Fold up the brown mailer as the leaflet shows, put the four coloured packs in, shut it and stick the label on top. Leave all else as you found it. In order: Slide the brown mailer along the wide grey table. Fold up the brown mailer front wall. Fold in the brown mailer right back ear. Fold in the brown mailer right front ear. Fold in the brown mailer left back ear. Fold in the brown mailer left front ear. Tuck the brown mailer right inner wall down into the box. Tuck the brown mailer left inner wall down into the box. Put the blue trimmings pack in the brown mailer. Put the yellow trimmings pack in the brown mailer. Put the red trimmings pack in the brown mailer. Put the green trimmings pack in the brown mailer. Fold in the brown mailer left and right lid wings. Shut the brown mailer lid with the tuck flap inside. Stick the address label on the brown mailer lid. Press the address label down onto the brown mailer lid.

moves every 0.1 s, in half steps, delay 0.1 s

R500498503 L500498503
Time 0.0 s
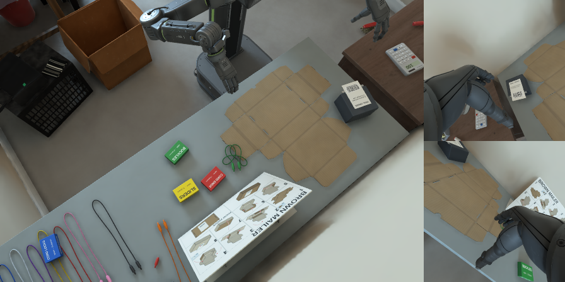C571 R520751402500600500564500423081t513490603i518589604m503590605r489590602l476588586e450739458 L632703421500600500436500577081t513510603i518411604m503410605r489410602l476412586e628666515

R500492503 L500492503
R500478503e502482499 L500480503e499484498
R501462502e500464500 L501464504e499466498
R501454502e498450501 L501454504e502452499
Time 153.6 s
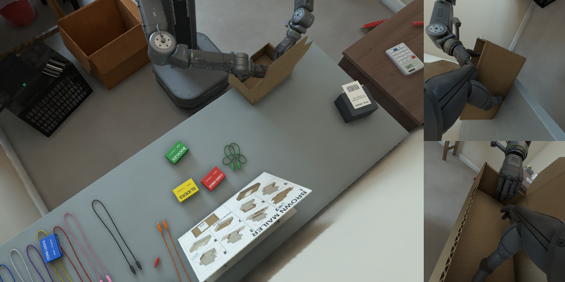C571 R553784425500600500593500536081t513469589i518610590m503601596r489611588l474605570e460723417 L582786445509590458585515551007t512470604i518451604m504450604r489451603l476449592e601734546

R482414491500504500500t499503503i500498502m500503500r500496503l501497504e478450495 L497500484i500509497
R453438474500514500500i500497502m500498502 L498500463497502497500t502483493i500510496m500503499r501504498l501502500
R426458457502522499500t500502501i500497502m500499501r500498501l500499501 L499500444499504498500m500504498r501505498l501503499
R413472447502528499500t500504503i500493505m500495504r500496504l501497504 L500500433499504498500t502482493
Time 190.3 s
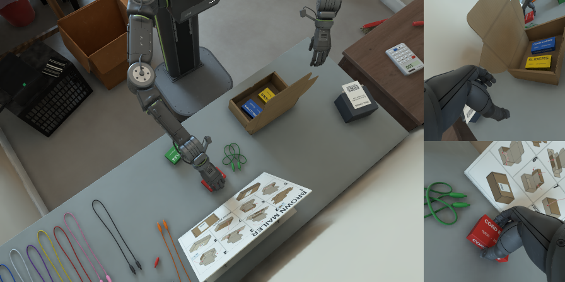C571 R508787314503600496572495430057t513505605i517576605m503573605r490574602l477573592e443726388 L604749427500600494501506600062t513498604i518424605m503423605r489423602l478425592e606707528

Rt500506500i500498500m500498500
Rt501513499i500495500m500496499r500496500l499499499
Rt501516499i500493500m500495500l499499499
Rt500513499i500494500r500498500l499500499
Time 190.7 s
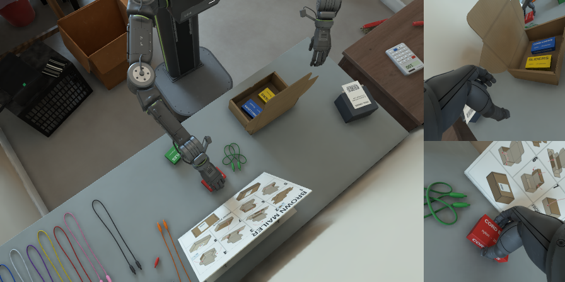C571 R508787314503600496572495430052t513508605i518573605m503572605r490572602l478570593e443726388 L604749427500600494501506600062t513498604i518424605m503423605r489423602l478425592e606707528

Rt499515498i500492500m500493499r500498500l499506498
hold
hold
hold
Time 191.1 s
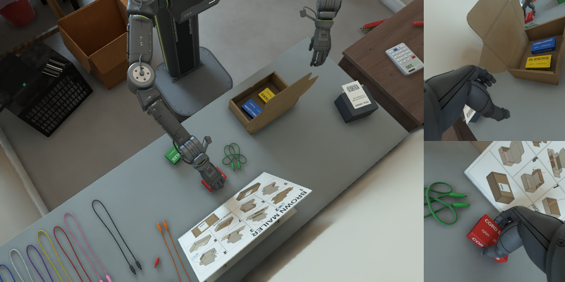C571 R508787314503600496572495430050t513509605i518572606m503571605r489571602l477572593e443726388 L604749427500600494501506600062t513498604i518424605m503423605r489423602l478425592e606707528

hold
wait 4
R492454519
R488410536
R480376549
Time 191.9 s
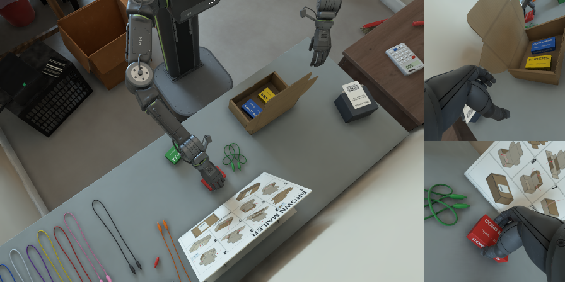C571 R507784315503600496571495430050t513509605i518572606m503571605r489571602l477572592e442725388 L604749427500600495501505600062t513498604i518424605m503423605r489423602l478425592e606707528

R483372555502498499500
R489394560502488499500
R500422564502476499500t498515498
R510454569500464500500e466478509
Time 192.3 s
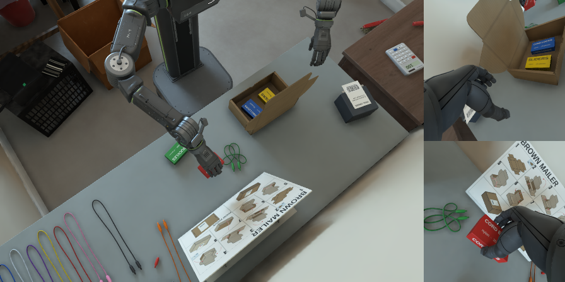C571 R505764324504600496574494433050t513509605i518572606m503571605r489571602l477573592e429714388 L604748427500600494501506600062t513498604i518424605m503423605r489423602l478425592e606707528

R515472573500456500500e478488505
R519484575500452500500e481500505
R520488576502450499500e487506503
R520490576503450500500
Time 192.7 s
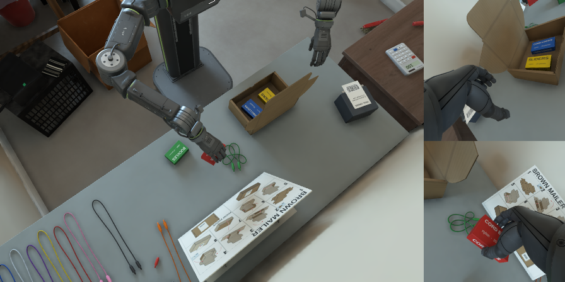C571 R507760336504600497588494452050t512509604i518571606m503571605r489571602l477573592e424711390 L604749427500600494501506600062t513498604i518424605m503423605r489423602l478425592e606707528

R522490575502450499500
R522490575500450500500
R525490575500450500500
R528492573500450500500t501516498
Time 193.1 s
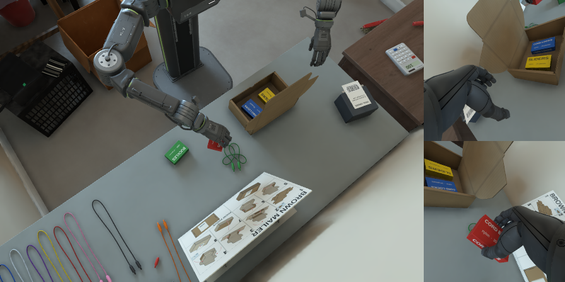C571 R511758348505600498598495479050t512509604i518571606m503571605r489571602l477573592e422712390 L604749427500600494501506600062t513498604i518424605m503423605r489423602l478425592e606707528

R533492573502450499500
R548494579502454499500
R566494585502460499500e545498489
R584496589500464500500
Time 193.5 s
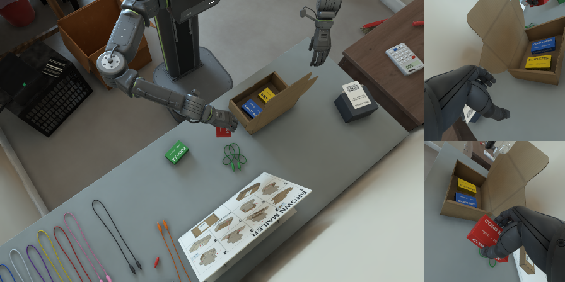C571 R519757363506600500599494510050t512509604i518571606m503571605r489571602l477574592e426714389 L604749427500600494501506600062t513498604i518424605m503423605r489423602l478425592e606707528

R599498587500468500500
R606500587500470500500
R610500586500472500500e602500492
R610502586500472500500e608502497
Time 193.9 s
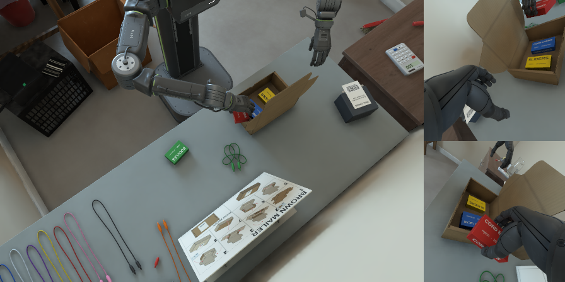C571 R533757376505600501596495526050t512509604i518571606m503571605r489571602l477574592e436713388 L604749427500600494501506600062t513498604i518424605m503423605r489423602l478425592e606707528

R612500585500472500500e615498505
R610500586502472499500
R609502584502472499500
R602516579500474497500
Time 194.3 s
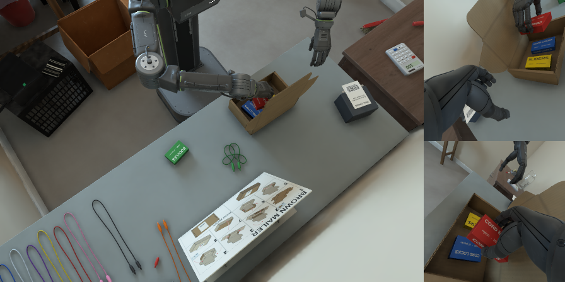C571 R552758390504600502591495541050t512509604i518571606m503571605r489571602l477574592e455713388 L604749427500600494501506600062t513498604i518424605m503423605r489423602l478425592e606707528

R590538571499476498500
R560576549499484498500e574542525
R531602526
R508602509
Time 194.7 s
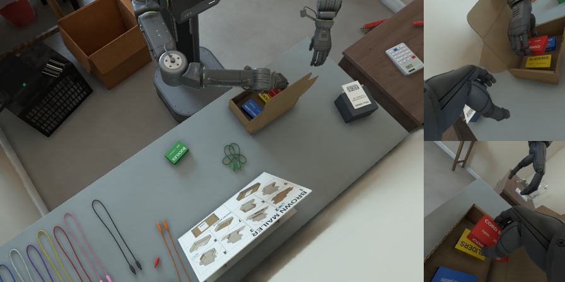C571 R567768401504600503585495553050t512509604i518571606m503571605r489571602l477574592e473720394 L604749427500600494501506600062t513498604i518424605m503423605r489423602l478425592e606707528

R498580501
R496548501
R496522501
hold
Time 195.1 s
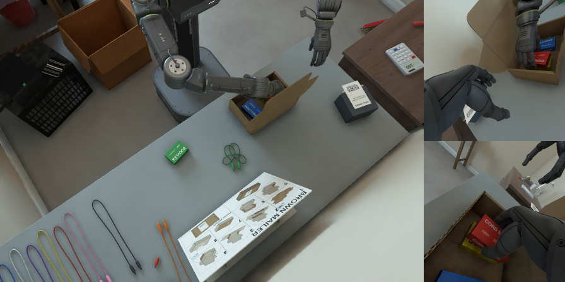C571 R567779402504600503585495553050t512509604i518571606m503571605r489571602l477574592e474726394 L604749427500600494501506600062t513498604i518424605m503423605r489423602l478425592e606707528

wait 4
R497498500
R496498498
hold
hold
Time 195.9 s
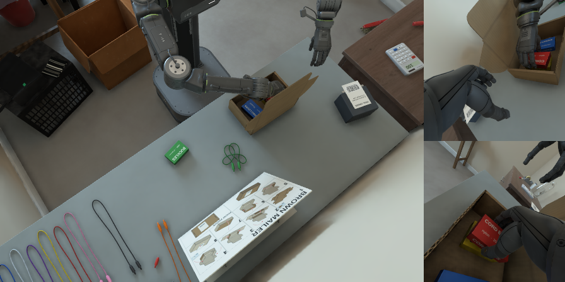C571 R567779401505600502585495553050t512509604i518571606m503571605r489571602l477574592e474726394 L604749427500600494501506600062t513498604i518424605m503423605r489423602l478425592e606707528

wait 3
Rt500512499i500495500m501495500
Rt500504500i500498500m500498500r500499500l500501500
Rt500499500i500501500m500501500r500501500
Rt500499500i500501500m500501500r500502500l500501500
Rt500499500i500502500m500502500r500503500l500502499
Rt500498500i500503500m500503500r500503500l500503499
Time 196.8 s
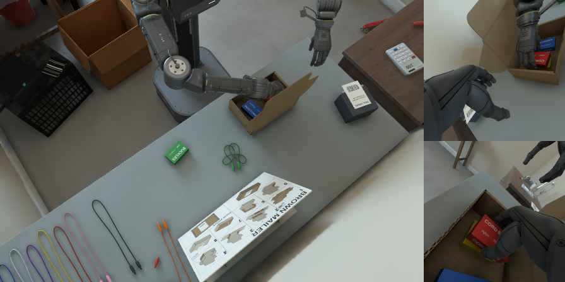C571 R567779401505600502585495553054t512507604i518573606m503572605r489572602l477575592e474726394 L604749427500600494501506600062t513498604i518424605m503423605r489423602l478425592e606707528

Rt500497500i500503500m500503500r500503500
Rt500496500l499502499
Rt500496500i500502500m500502500r500502500l500502499
Rt500495500i500503500m500504500r500504500l500503499
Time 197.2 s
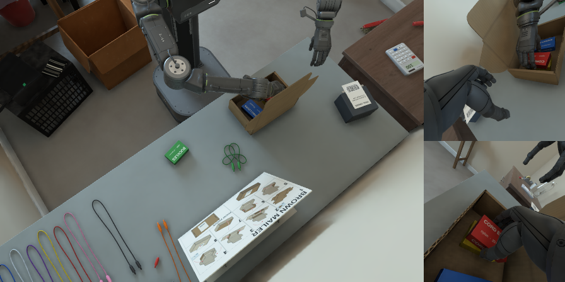C571 R567779401505600502585495553059t512504605i518576606m503575605r489576602l477577591e474726394 L604749427500600494501506600062t513498604i518424605m503423605r489423602l478425592e606707528

Ri500503500
Rt500498500l500502499
R497492500
R497452500
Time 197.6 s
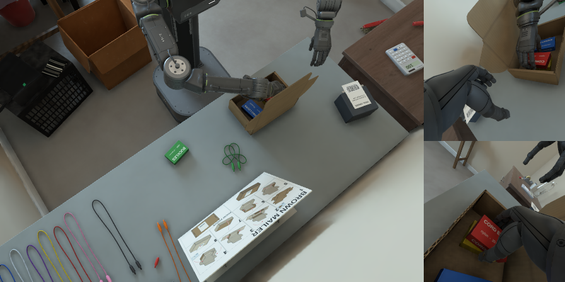C571 R567779401505600502585495553067t512499605i518579606m503579605r489579602l477580590e474726394 L604749427500600494501506600062t513498604i518424605m503423605r489423602l478425592e606707528

R494410499e495448494
R477390490500506500500l499503499
R454400478500514500500t500499500i500501500m500501500r500501500l499504499
R423434459500528500500
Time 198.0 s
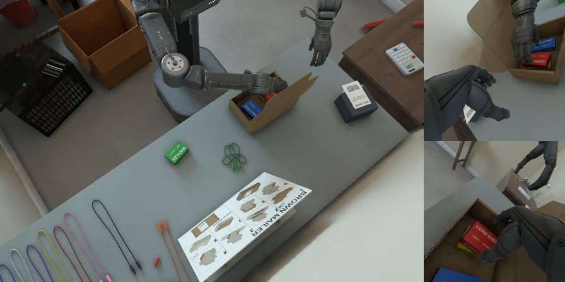C571 R566766400505600502586495551068t512499605i518579606m503579605r489580602l477579590e470717392 L604749427500600494501506600062t513498604i518424605m503423605r489423602l478425592e606707528

R398466443500536500500i500502500m500501500r500502500
R383488435502542499500m500501500r500501500l500502499e374476478
R378496431503542500500t500499500m500502500r500501500l500503499
R378498431501544502500r500501500
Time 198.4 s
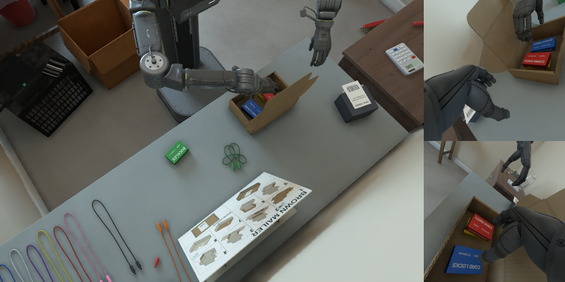C571 R549760390506600501594494533070t512498604i518581606m503580605r489581602l477580590e449712388 L604749427500600494501506600062t513498604i518424605m503423605r489423602l478425592e606707528

R378500431501544502500t500498500i500501500
R378500431500544500500r500501500e384492512
R378500431500544500500i500501500m500501500r500501500l500501500e391490518
R378500431500544500500r500501500
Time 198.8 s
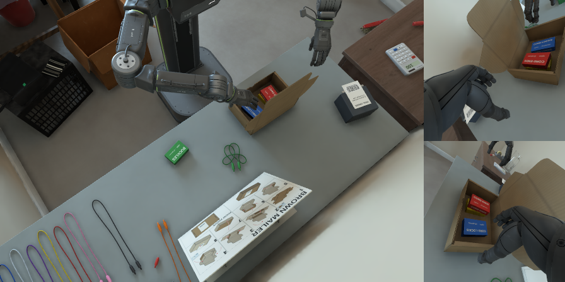C571 R529760378506600500600494507074t512496604i518582606m503582605r489582602l477582589e428710389 L604749427500600494501506600062t513498604i518424605m503423605r489423602l478425592e606707528

R379500433501544502500t500499500i500501500m500502500r500502500l500501500
R381500432501544502500
R381500432501544502500i500501500l499502499
R380500430500544503500i500501500
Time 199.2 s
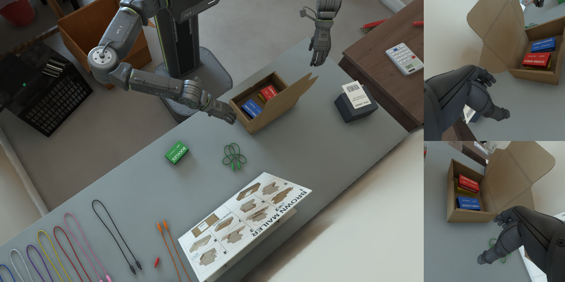C571 R512760367506600499599494484076t512495604i518583606m503584605r489584602l477583588e415711393 L604749427500600494501506600062t513498604i518424605m503423605r489423602l478425592e606707528

R378500431498544501500t501499500i500501500m500501500r500501500
R378500431498544501500e435506540
R380500430500544500500t500498500i500501500m500502500r500502500l500501500e442502539
R381502432500544500500t500499500
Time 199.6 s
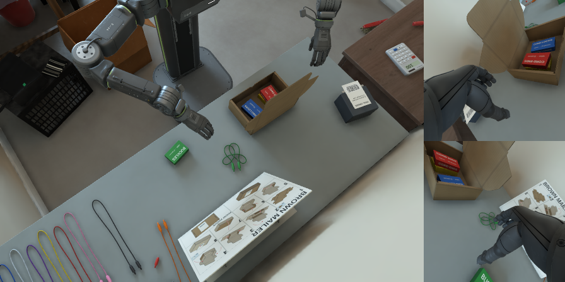C571 R489760353505600498590494457078t513494604i518585606m503584605r489585602l476584588e399713401 L604749427500600494501506600062t513498604i518424605m503423605r489423602l478425592e606707527

R388512434498542501500
R411546451498532501500
R440576466500522503500
R469568484
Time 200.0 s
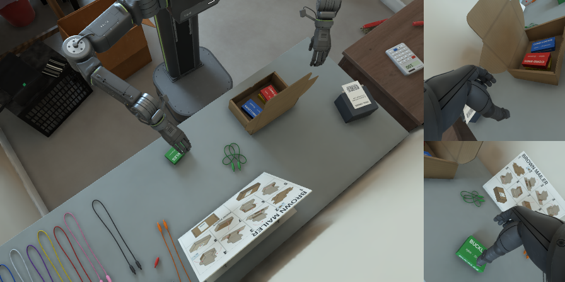C571 R473763343505600497579494439080t513493604i518585605m503586605r489586602l477584588e394714405 L604749427500600494501506600062t513498604i518424605m503423605r489423602l478425592e606707527

hold
R496512501
hold
hold
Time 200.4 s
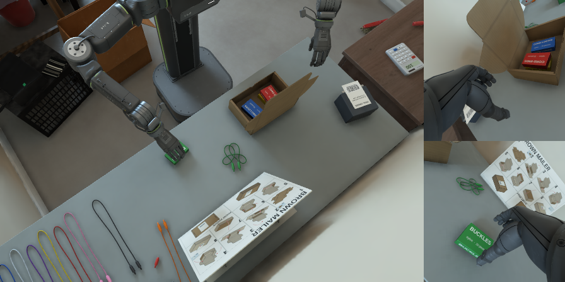C571 R469772341503600497576495435080t513493604i518585605m503586605r489586602l477584588e394716405 L604749427500600494501506600062t513498604i518424605m503423605r489423602l478425592e606707527

hold
hold
R501498502
R504498502
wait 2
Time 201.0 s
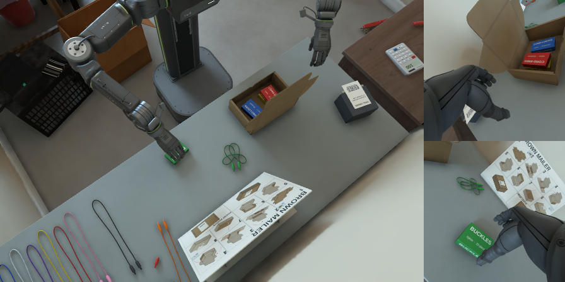C571 R469772341503600497576495435080t513493604i518585605m503586605r489586602l477584588e394716405 L604749427500600494501506600062t513498604i518424605m503423605r489423602l478425592e606707527

hold
R507532505499502498500t500501500i500499500m500499500r500499500
R512564506t500505501r500496500l500499501
R512582506t500502500m500498500r500499500
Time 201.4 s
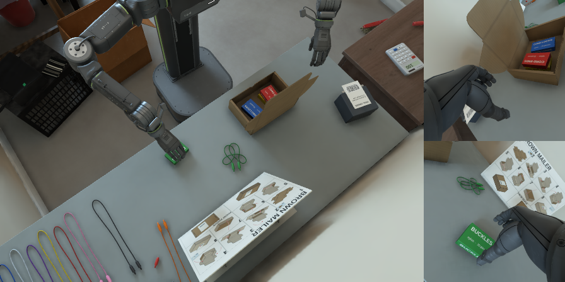C571 R470774341504600496576495435079t513494605i518584606m503585605r489586602l477584588e394716405 L604749427500600494501506600062t513498604i518424605m503423605r489423602l478425592e606707527

R508578504500502500500t500502500m501500500r500498500
R503552503t500507501i500496501m500498500
R500526503t499500500i500499500m501500500
Rt500505501i500497501m500498500 L500498503
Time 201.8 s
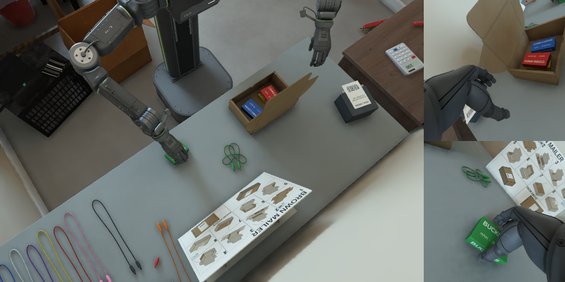C571 R471786341504600496575495434072t513499605i518583606m503584605r489583602l477583589e397719403 L604749427500600494501506600062t513498604i518424605m503423605r489423602l478425592e606707527

Rt500498499i500501499r500498500
Rt500501499i500497499m500496500r500496500l500498501
Ri500498499m500496500
Rt500499500i500501500m499500500l500497501
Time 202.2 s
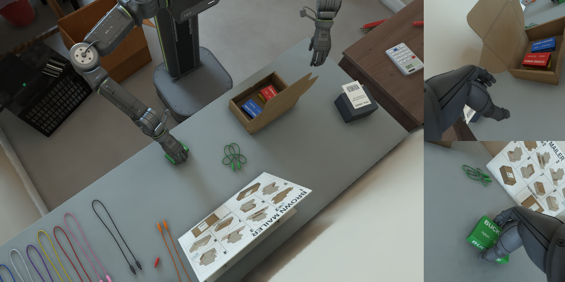C571 R471787341504600496575495434069t513500605i518580605m504581605r489580602l477582589e397719402 L604749427500600494501506600062t513498604i518424605m503423605r489423602l478425592e606707527

Rt500506501i500498501m500498500r500496500l500495502
Rt500503500i500497500m500498500r500498500l500499500
Rm500495500r500497500l500498501
Rt500501500i500498500m500496500
Rt500501500i499500500m500499500
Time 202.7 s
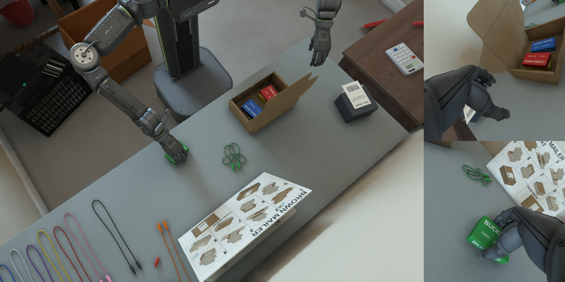C571 R471787341504600496575495434062t513503605i518577606m503578605r489577602l477578590e397719402 L604749427500600494501506600062t513498604i518424605m503423605r489423602l478425592e606707527

Rt500508500i500496500m500498500
Rt500499500i500501500m500500499
Rt500505500i500498500m500497500
Rt500500499r500498500l500497501
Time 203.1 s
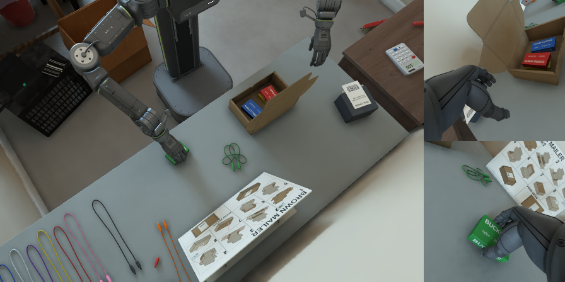C571 R471787341504600496575495434056t513507605i517576606m503574605r489576602l477577591e397719402 L604749427500600494501506600062t513498604i518424605m503423605r489423602l478425592e606707527

Ri500497499m500497500r500496500
Ri500497500
Rt500504500i500499500r500496500l500496500
Rt500511500i500497501m500498500l500497500
Rt501516499i500495500m500497500
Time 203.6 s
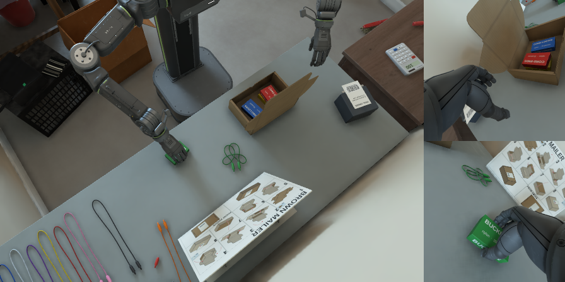C571 R471787341504600496575495434054t513507604i517573605m503573605r489572602l477573592e397719402 L604749427500600494501506600062t513498604i518424605m503423605r489423602l478425592e606707527

Rm500496500
Rt500515498i500492499m500494499l500498500
Rm500493499
Rl500498500
Rr501497500
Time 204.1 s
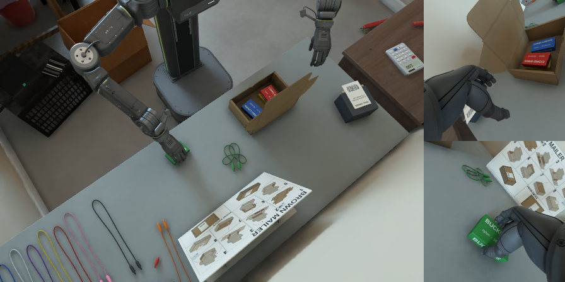C571 R471787341504600496575495434050t513510604i517572605m503572605r490572602l477569592e397719402 L604749427500600494501506600062t513498604i518424605m503423605r489423602l478425592e606707527

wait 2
R519460518500484500500
R540426534500468500500
R560404546500456500500e506474495 Le500502497
R571406553500452500500
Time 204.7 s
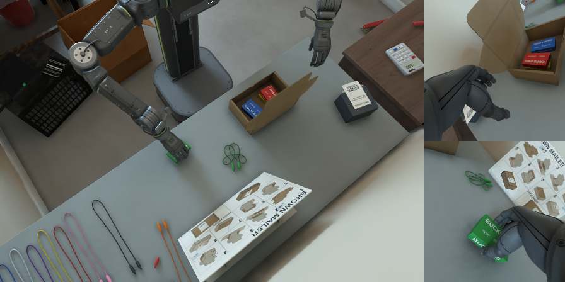C571 R475780344504600497581495442050t513509604i517572605m503572605r490572602l477569592e397717402 L604749427500600495501506600062t513498604i518424605m503423605r489423602l478425592e606707527

R577422551500452500500
R579440550500452500500
R583454549502452499500
R586462549502450499500t498515498i500493500r500497500
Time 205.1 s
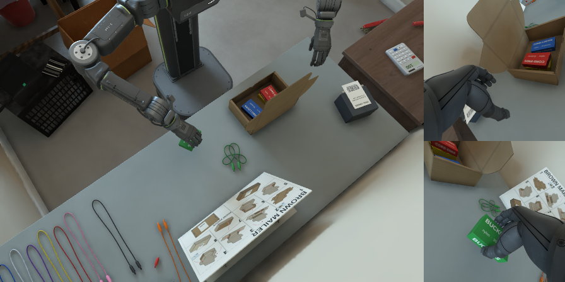C571 R486768352504600497593495464050t513509604i517572605m503572605r490572602l477569592e400715400 L604748427500600494501506600062t513498604i518424605m503423605r489423602l478425592e606707527

R589466549502450499500e562490465
R590468548500452500500e568486466
R590468548500452500500e573488467
R591470550500452500500e582488468
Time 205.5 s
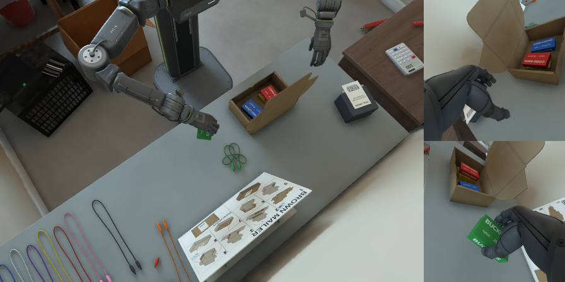C571 R501762360505600499600495492050t512509604i517572605m503572605r490572602l477569592e410713395 L604749427500600494501506600062t513498604i518424605m503423605r489423602l478425592e606707527

R597474553502454499500
R600480558500456500500
R607486563499460498500
R614494568499462498500
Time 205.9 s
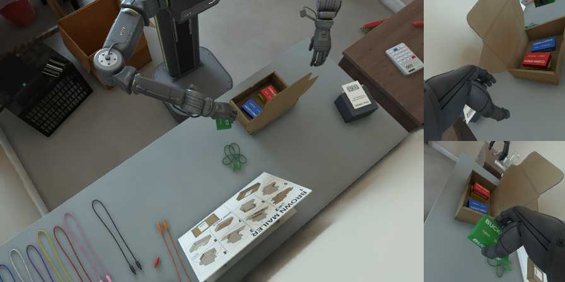C571 R519758370505600501597495522050t512509604i517572605m503572605r490572602l477569592e428711389 L604749427500600494501506600062t513498604i518424605m503423605r489423602l478425592e606708527

R616498571500462497500e617506486
R616504571502462499500e619506494
R608520567500466500500t501515498e617512501
R593544558500470500500e607530506
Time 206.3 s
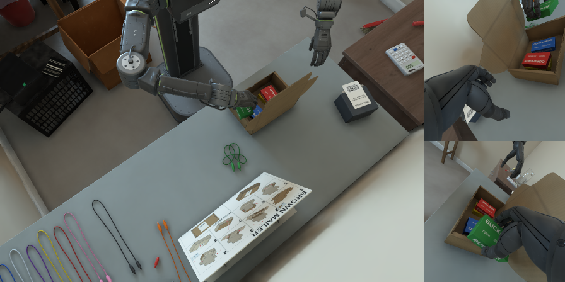C571 R536758380505600502591495541050t512509604i517572605m503572605r490572602l477569592e443712387 L604748427500600494501506600062t513498604i518424605m503423605r489423602l478425592e606707527

R563576539499480498500e577546507
R530602522e543556506
R506600508
R497578503
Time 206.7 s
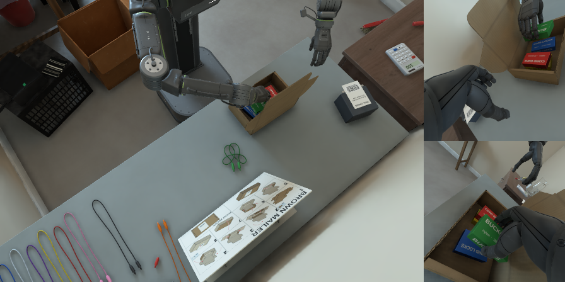C571 R549771388504600503585495553050t513509604i517572605m503572605r490572602l477569592e457720389 L604749427500600494501506600062t513498604i518424605m503423605r489423602l478425592e606708528

R496546501
hold
hold
hold
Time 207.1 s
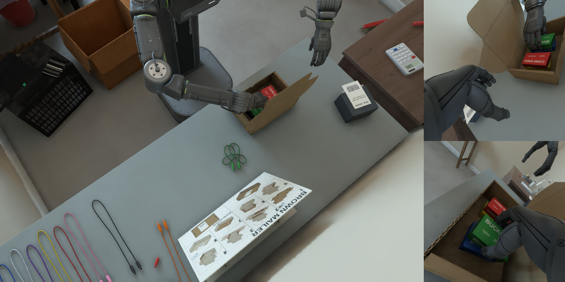C571 R549779388505600503585495553050t513509604i517572605m503572605r490572602l477569592e458723389 L604749427500600494501506600062t513498604i518424605m503423605r489423602l478425592e606708528

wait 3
R496498501
R494498499t499515498m501495499
hold
hold
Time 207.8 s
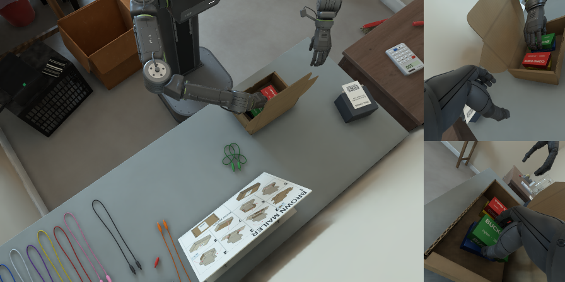C571 R549779388505600502585495553050t513509604i518572605m503572605r490572602l477569592e457723389 L604749427500600494501506600062t513498604i518424605m503423605r489423602l478425592e606708528

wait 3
Rt499511499i500495500m500496500r500498500
Rt500504500i500498500m500499500r500499500
Rt500499500i500501500m500501500r500501500l500501500
Rt500499500i500502500m500501500l500502500
Rt500499500i500502500m500502500r500502500l500503500
Rt500498500i500503500m500503500r500503500
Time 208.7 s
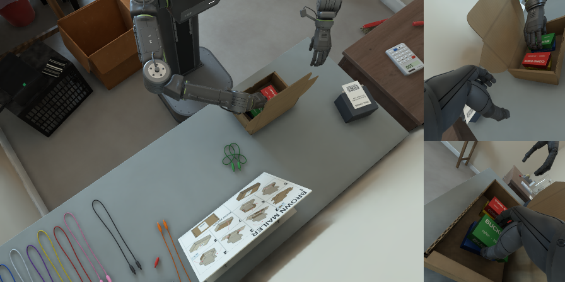C571 R549779388505600502585495553055t513507604i518574605m504574605r489573602l477571592e457723389 L604749427500600494501506600062t513498604i518424605m503423605r489423602l478425592e606708528

Rt500497500i500503500m500503500r500504500l500502500
Rt500496500i500502500r500502500l500504500
Rt500496500r500501500l500505499
Rt500495500i500502500m500503500r500503500l500506498
hold
Ri500502500
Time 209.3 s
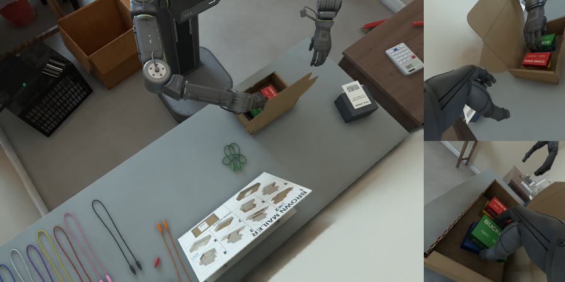C571 R549779388505600502585495553063t513502604i518577605m504577605r489577603l477578591e457723389 L604749427500600494501506600062t513498604i518424605m503423605r489423602l478425592e606708528

R498490501
R498454501l499502499
R496412501e495456497
R487390493500506500500e482442497 Le500500497
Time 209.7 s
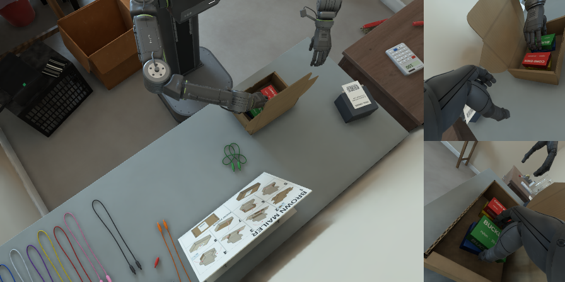C571 R549777388505600502585495553067t513500604i518579605m504579605r489579603l477578591e457723389 L604749427500600494501506600062t513498604i518424605m503423605r489423602l478425592e606708528

R473394486500514500500e468444495
R459422474500526500500e448456496
R446446469500536500500t500501500i500499500m500499500e433462497
R437466461500544500500e428466499
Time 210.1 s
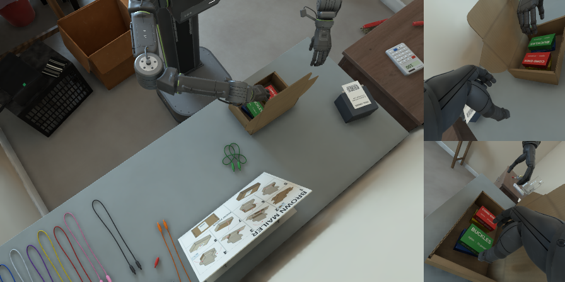C571 R544759385505600502589495545067t513500604i518579605m504579605r489579603l477577591e449712388 L604749427500600494501506600062t513498604i518424605m503423605r489423602l478425592e606708528

R433474459502546499500r500499500l499502499
R431478456502548499500
R429478457500548500500t500502500i500499500
R431478456500548500500t500501500m500499500
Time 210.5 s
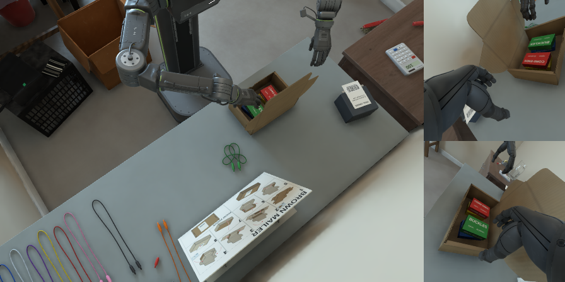C571 R534755378506600501598494519065t513501604i518578605m504578605r489578603l477576591e435707388 L604749427500600494501506600062t513498604i518424605m503423605r489423602l478425592e606708528

R431478456500546500500t500501500r500499500l500502499
R434478456500546500500e441476516
R436480456501546502500i500499500m500499500
R448480455500548500500
